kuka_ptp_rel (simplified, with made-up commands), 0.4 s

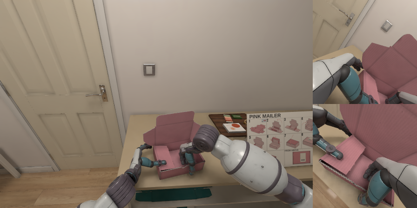R joints 49 49 -36 121 44 -89 41, 575 -227 833, -31 -2 -95, 95 11 -31, 55, tips 21 20 153, 30 96 154, 6 96 154. L joints 36 30 -45 118 -7 -40 117, 640 -68 875, 34 -87 -36, -92 -38 3, 118, tips 30 9 151, 30 -128 154, 6 -130 155. Torso joints 472. Base. Camera 205 -11 1456, 85 -11 -52, -13 -99 0

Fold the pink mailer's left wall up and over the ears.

R: GRIP(64.9)
R: SET_middle({middle_x -1.0, middle_y 0.1, middle_z 0.0})
L: PTP_REL {A1 -0.14, A2 -0.17, A3 0.13, A4 0.03, A5 -0.10, A6 -0.43, A7 0.11}
L: GRIP(118.4)
L: SET_index({index_x -0.1, index_y -1.1, index_z 0.0})
